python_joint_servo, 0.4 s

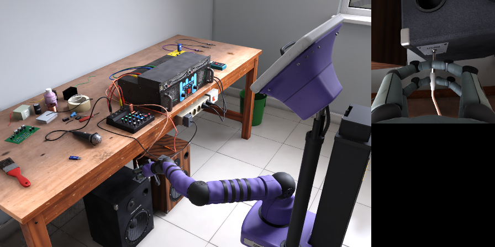R joints -54 82 -75 93 -45 -34 29, 793 104 440, 84 -6 -54, 12 99 7, 0, tips 18 -8 130, 18 5 130, -18 12 130, -18 -13 131. Torso joints 63. Camera -245 1186 1613, 48 -71 -51, -83 -55 -1
arm.servo_j([-0.951, 1.423, -1.311, 1.622, -0.790, -0.597, 0.498])
arm.gripper.move(0.000)
arm.move_thumb(0.018, -0.008, 0.130)
arm.move_index(0.018, 0.005, 0.130)
arm.move_middle(-0.018, 0.012, 0.130)
arm.move_ring(-0.018, -0.013, 0.131)
torso.move(0.063)

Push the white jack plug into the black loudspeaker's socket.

arm.servo_j([-0.969, 1.485, -1.339, 1.634, -0.657, -0.587, 0.455])
arm.move_thumb(0.018, -0.007, 0.130)
arm.move_index(0.018, 0.002, 0.129)
arm.move_middle(-0.018, 0.009, 0.129)
arm.move_ring(-0.018, -0.010, 0.129)
